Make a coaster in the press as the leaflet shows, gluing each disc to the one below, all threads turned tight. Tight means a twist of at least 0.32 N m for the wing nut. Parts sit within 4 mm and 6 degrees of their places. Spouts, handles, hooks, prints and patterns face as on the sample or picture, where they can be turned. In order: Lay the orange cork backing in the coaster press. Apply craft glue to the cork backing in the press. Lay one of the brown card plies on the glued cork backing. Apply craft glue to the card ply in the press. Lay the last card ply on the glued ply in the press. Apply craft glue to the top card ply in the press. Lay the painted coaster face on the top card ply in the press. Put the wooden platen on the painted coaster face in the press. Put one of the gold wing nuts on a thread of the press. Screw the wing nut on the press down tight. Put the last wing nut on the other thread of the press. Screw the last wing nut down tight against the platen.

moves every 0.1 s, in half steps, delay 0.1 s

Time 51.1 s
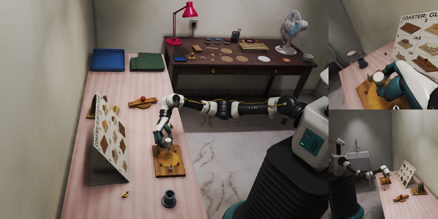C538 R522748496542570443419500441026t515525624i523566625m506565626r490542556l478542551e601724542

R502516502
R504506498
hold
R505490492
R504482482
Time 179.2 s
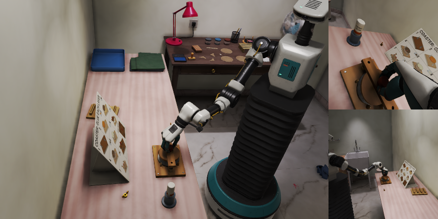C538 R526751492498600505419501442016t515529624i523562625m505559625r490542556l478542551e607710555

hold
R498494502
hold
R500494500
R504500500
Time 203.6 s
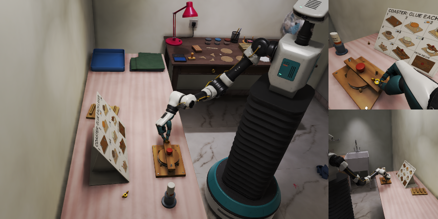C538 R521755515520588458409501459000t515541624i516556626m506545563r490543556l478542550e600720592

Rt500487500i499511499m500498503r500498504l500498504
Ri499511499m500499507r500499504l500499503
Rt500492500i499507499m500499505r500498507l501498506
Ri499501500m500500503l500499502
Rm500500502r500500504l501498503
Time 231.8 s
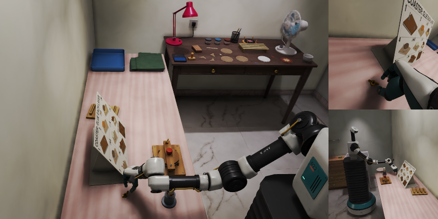C538 R480763440488598488430500571011t515528624i515565626m506544574r490540566l479539559e584714421

R498518496
R498516496
R498516496t500505500i500495500
R500512496
R502506496i500494500
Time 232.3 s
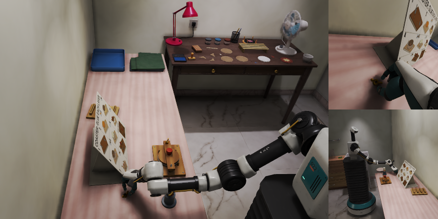C538 R479768439488598488430500571010t515529624i515565626m506544574r490540566l479539559e582713421

R502500498t500504500i501494500
Rt500503500i501494500
Rt500503500i501494500
Rt500504500i501494499
hold
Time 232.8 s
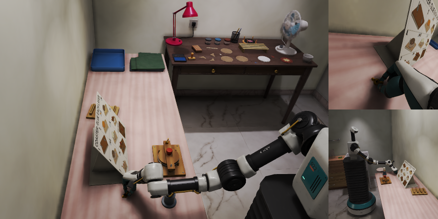C538 R479770439488598488430500571000t515535624i516555626m506544574r490540566l479539559e582713421

Rt499504500
Rt500505498i500494498
Rt501515494i502484493m500500497r500500498l500501498
Rt503524489i505474487r500500497l501500497
R502494498t504526488i506474486m500500497
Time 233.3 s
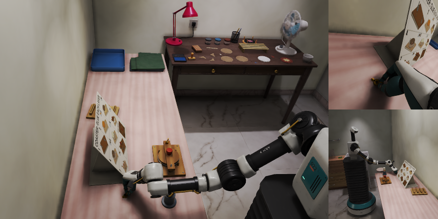C538 R479770439488598488430500571000t515538624i516552625m506544574r490540566l478539559e582713421

R502488498m500500497r500500497l501501497
R502478496500498500500m500500497r500500497l501501498
R504466496500496500500m500500497l500500498
R512456497500488500500m500500497r500500497l500500498
R524452498500480500500
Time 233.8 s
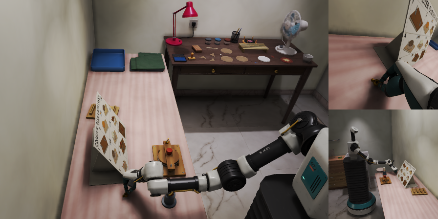C538 R479766439488598487429500570000t515539623i517551625m506544569r490540561l479540555e583713421

R536456507500470500500m500500497r500501497l500501498
R543462518498464500500
R545466532498460500500m500500497r500501498l500501498
R547468540498458500500
R548470544500458500500
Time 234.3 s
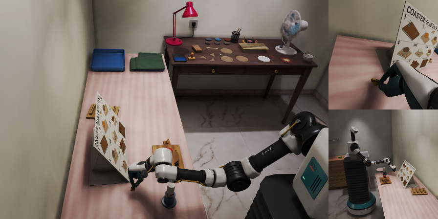C538 R487757442492598484414501551000t515539623i517551625m506544565r490541558l479541552e591721427

R550472546500458500500m500501499r499501499l500501499
R550472544500458502500
R549474542502460502500
R539476533502468502500r500502499
R528482522500478500500
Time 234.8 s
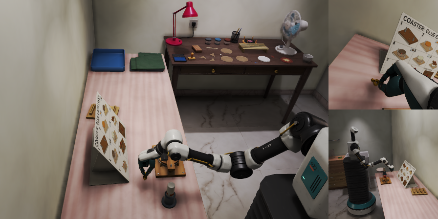C538 R499751453497598482402500518000t515539623i517551625m506545563r490542556l478542551e601724446

R517488512500486500500
hold
hold
hold
R502492498
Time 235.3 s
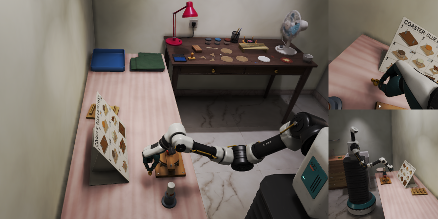C538 R502749456499599483400500506000t515539623i517551625m506545563r490543556l478542551e604723454

R502478498e500482502
R500460498e500462502
R500442498e498446500
R502438498e498444502
R502446498e500448502
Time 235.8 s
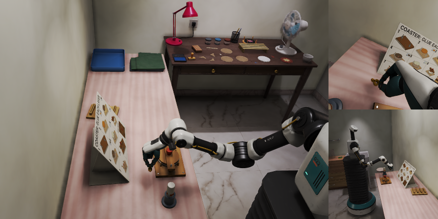C538 R502741457499598483400500506000t515539623i517551625m506545563r490543556l478542551e603718453

R502452498e500450502
R502456498e502452500
R502456498e502452500
R502466498e504454498
R502480498e504470500
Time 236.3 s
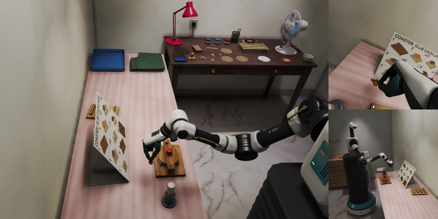C538 R502730457499598483400500506000t515539623i517551625m506545563r490543556l478542551e603706453

hold
hold
hold
R502494498
hold
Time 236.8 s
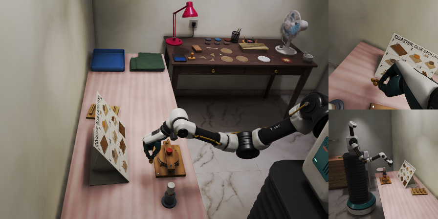C538 R502729457499598483400500506000t515539623i517551625m506545563r490543556l478542551e604702453

R504496498
R508500503500494500500
R513506509500486498500
R523514518500476498500
R530522525502468498500
R538528529502464498500
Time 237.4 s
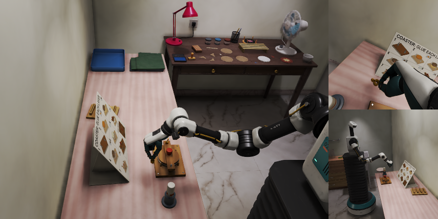C538 R504731458501599483400501498000t515539623i517551625m506545563r490543556l478542551e605701457

R541530532500462498500t505525488i505475487
R543530532500460498500
R545530532500460500500
R550532530498460500500
R552534531498462502500
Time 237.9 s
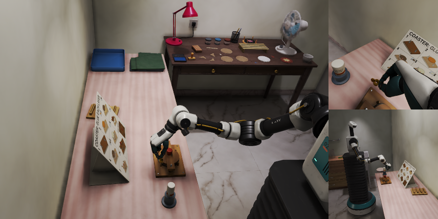C538 R514739467508599485406503466000t515540623i517552625m506545563r490543556l478542551e610698469

R554538531498462502500
R546532524498468504500
R535522515498478504500
R521512508500488502500
R510504503
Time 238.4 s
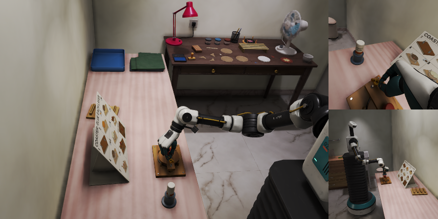C538 R525748474510598486419500441000t515540623i517552625m506545563r490543556l478542551e615694477

hold
hold
hold
R500500496498500500500
R498506496
R499510494496502502500
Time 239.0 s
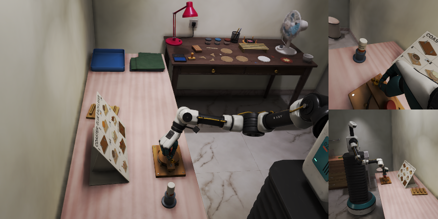C538 R526749474511598486421500439000t515540623i517552625m506545563r490543556l478542551e615694477

R498514496496502502500
R500514496496502502500
R500510496
R500506498
R500506498
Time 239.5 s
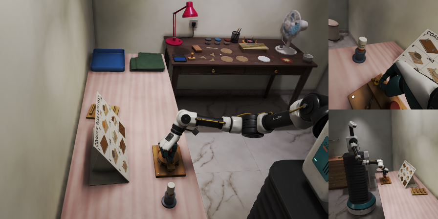C538 R526753474510598483420497440000t515540623i517552625m506545563r490543556l478542551e614695476

R500504498
hold
R502498498t506524489i505474486
hold
hold
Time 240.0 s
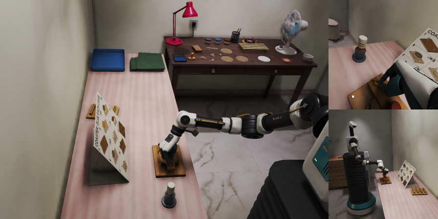C538 R526754474510598483420497440000t515540623i517552625m506545563r490543556l478542551e614695475

R502500498
hold
R502502498500502500500
R502502498500506500500
R504504498500518500500
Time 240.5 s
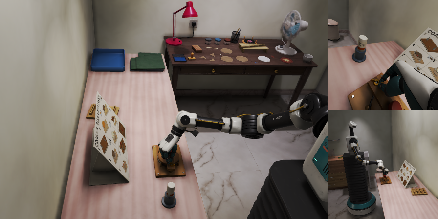C538 R526754474509598483420497440000t515540623i517552625m506545563r490543556l478542551e614695475

R506504501500530500500
R508502501500536498500
R508502503500538498500
R508504503500538498500
R508502501500538500500
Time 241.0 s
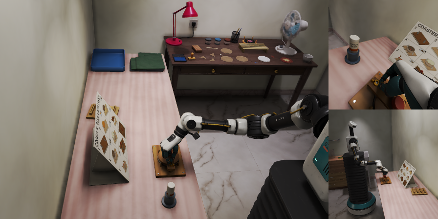C538 R526754474505598481408497460000t515540623i517552625m506545563r490543556l478542551e622697477

R510502501500538500500
R508502501500538500500
R508502501500534500500
R506502501500526500500t505518493i504480491
R504502498500516498500t502506498i501493498
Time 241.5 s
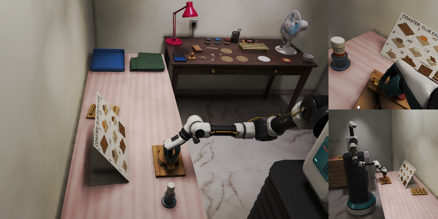C538 R527754475499598480401497489000t515540623i517552625m506545563r490543556l478542551e630699476

Rt500499500i500501500
Rt500497500i500503500
Rt500495500i500505500
Rt501489500i499513499m500500502r500498504l500498503
Rt500488501i498514499m500499507l500499503
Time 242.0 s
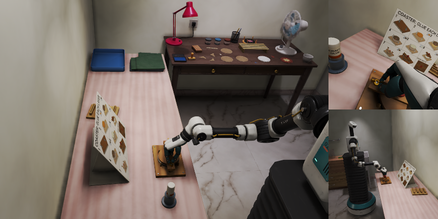C538 R528755475498598480400497496000t515537623i517555625m506545563r490543556l478542551e632700475

Rt500494501i498509500m500499505r500498507l501498506
Ri499502501m500497505r500500504l501499503
Rm500499504r500500503
Rt500501500i500498500r500500502l500500502
Rr500500502
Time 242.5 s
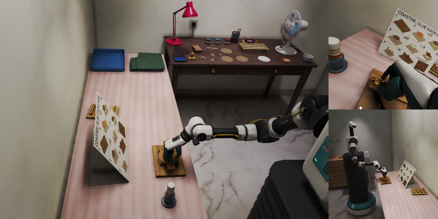C538 R528755475498598480400497496012t515528624i515567626m507542570r490541562l479540556e632700475

Rm500501502r500500502
Rr500500502l500500502
hold
Rm500501501r500499501
R502494500l501499501
R502488500
R500476498t500493500i500507500
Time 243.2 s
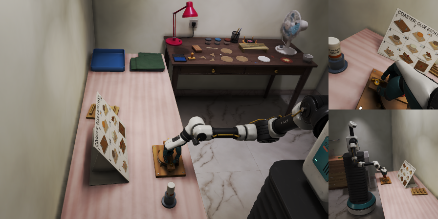C538 R528755475498598480400497496012t515528624i515566625m507544574r490540566l478540559e632700475

R500460496502498500500
R499446494508496501500
R499438490514494499500t500498500i500502500
R500450482520492498500
R502480476524490498500
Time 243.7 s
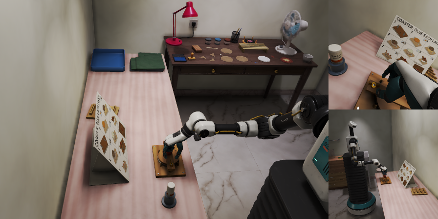C538 R528746475498599485400497494022t515521624i515572625m507544574r490540566l479539560e633698478

R504510476522492498500
R506522482516494497500
R505518490
R502510496
hold
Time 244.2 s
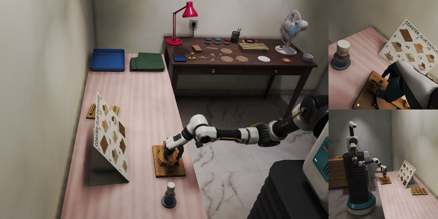C538 R529746471500600500401500488022t515521624i515572625m507544574r490540566l479539560e632703471

hold
hold
R512500497
R526506496
R541512495
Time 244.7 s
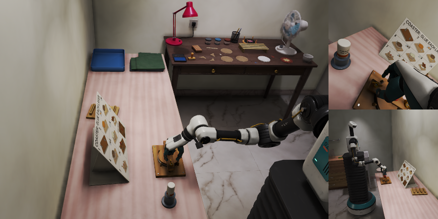C538 R529747471500600499401500488022t515521624i515572625m507544574r490540566l479539560e633703471

R545514496
R541516495
R534520497
R518522498
R506520497
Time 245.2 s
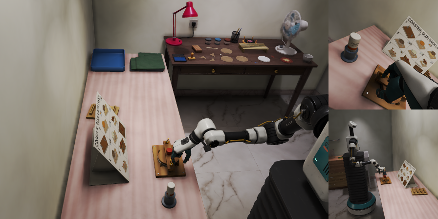C538 R539751471500600500401500488022t515521624i515572625m507544574r490540566l479539560e642701474

R495512488
R486502477
R476498478
R469498485
R466500499i500502500
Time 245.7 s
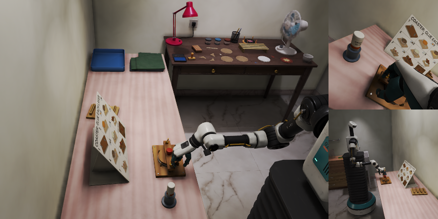C538 R538754468500600499401500488021t515521624i515570625m507544574r490540566l479539560e641704469

R465500511i500503500
R470498522
R479498528502500500500i499504501
R495498532
R507498533i499504501
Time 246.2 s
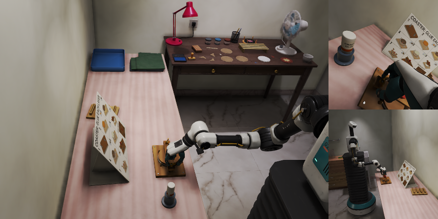C538 R530755471500600499401500488021t515521624i516571625m507544574r490540566l479539560e634705468

R520498528i499502500
R529498519
R534498505i499498499
R535496493i500497499
R532496481i500495499
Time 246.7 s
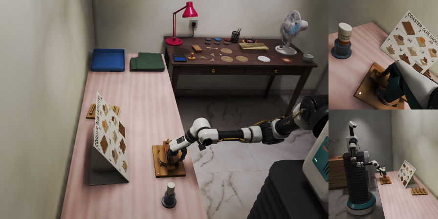C538 R534755477500600500401500488024t515521624i514577626m507544574r490540566l479539560e638701474

R524496472i501495499
R515496467i501494500
R505498464i502493500
R493498465i502494500
R483498468i502494499
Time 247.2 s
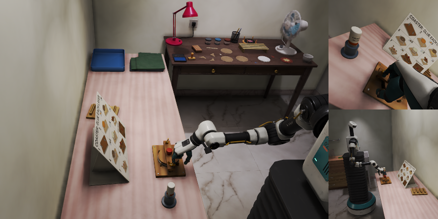C538 R539755472500600500401500488022t515521624i514574625m507544574r490540566l479539560e643702473

R472498479500498500500
R465500491i500501500
R463500505i500503501
R467500513i500505501
R476498524i500506501
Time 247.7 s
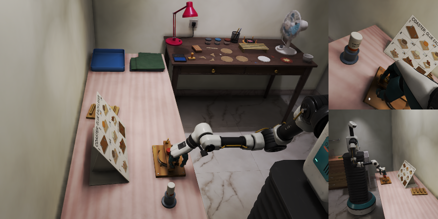C538 R534755468500600500401500488018t515521625i516566624m507544574r490540566l479539560e637706467

R483498531i499507501
R497498534i499506501
R511498531i498505501
R526498522
R533496513
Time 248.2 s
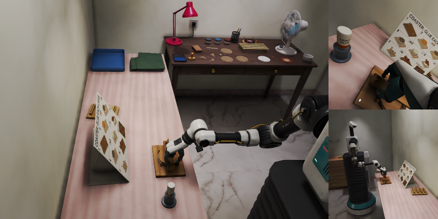C538 R531755475500600500401500488023t515522625i516575626m507544574r490540566l479539560e634703471

R534498501
R533498491i500497499
R528498478i500495499
R523496470i500494499
R511496465i501493499
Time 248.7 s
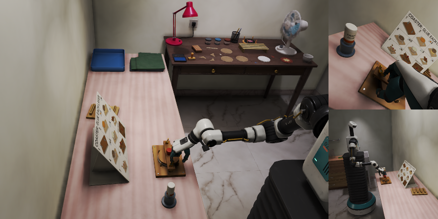C538 R538755475500600500401500488024t515521624i514577626m507544574r490540566l479539560e642701475

R501498462i502493499
R489498465
R480498470i501496500
R481498482i501499500
hold
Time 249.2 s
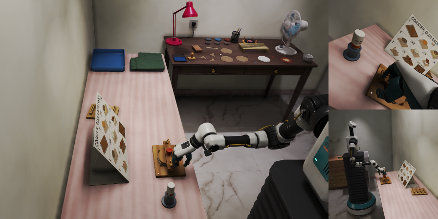C538 R538755468500600500401500488020t515521624i515568624m507544574r490540566l479539560e642705469

Ri500502501
Ri500504501
Ri500505501
R496500498i500505501
R484500499i500505501
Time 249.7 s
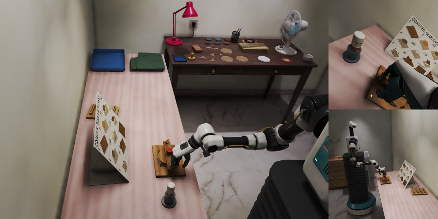C538 R537755468500600500401500488020t515522625i515569625m507544574r490540566l479539560e641705468

R472500502
R465500509i500504500
R468498519
R478498528i499504500
R489496533
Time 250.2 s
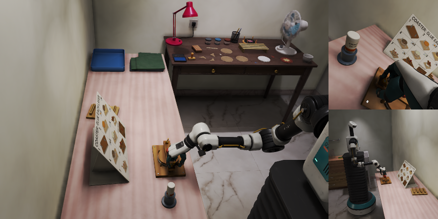C538 R532755469500600500401500488021t515522624i516572625m507544574r490540566l479539560e635706467

R505496531
R518498528
R529498519
R533498509i499498500
R535498495i499497500
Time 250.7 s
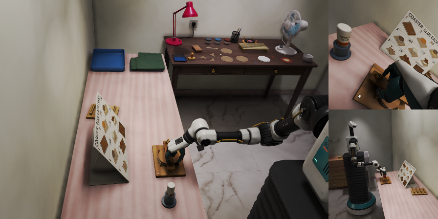C538 R533755476500600500401500488024t515522624i515577626m507544574r490540566l479539560e636702473

R531498485i499495499
R526498474i500494499
R519498467i501493499
R507498464i501493499
R497498464i501493499
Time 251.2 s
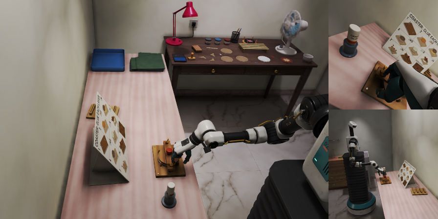C538 R539755473500600500401500488023t515521624i514575625m507544574r490540566l479539560e643701474

R485498469i502494500
R474498476
R465498489i501500501
R462500501i500502501
R465500513i500504501
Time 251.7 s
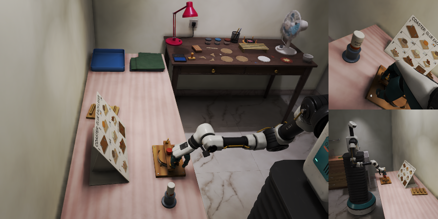C538 R536755468500600500401500488019t515521625i516566625m507544574r490540566l479539560e639705467

R470500522i500506501
R481498531i499507500
R495498534i499507500
R509496531i499506500
R522496524i499504500
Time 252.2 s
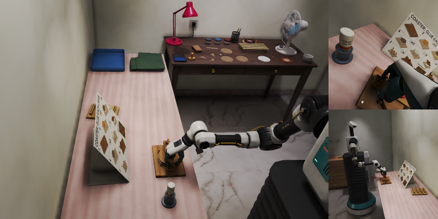C538 R530756473500600500401500487021t515522625i516572625m507544574r490540566l479539560e633704469

R531498513
R532498503i499499500
R528498496i499497500
R521498492i500495500
R513498491i500494500
